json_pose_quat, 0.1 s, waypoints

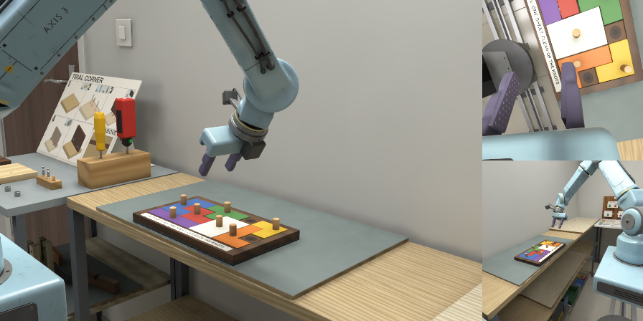R 529 -57 172, 6 58 -81, 100 -9 0, 47. Base. Camera -116 -781 413, 66 71 -23, 73 -68 1
{"arm": {"position": [0.529, -0.057, 0.172], "rotation": [0.206, -0.703, -0.641, -0.228], "gripper": 0.047}, "base": [0.000, 0.000, 0.000]}

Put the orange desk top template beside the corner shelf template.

{"done": true}
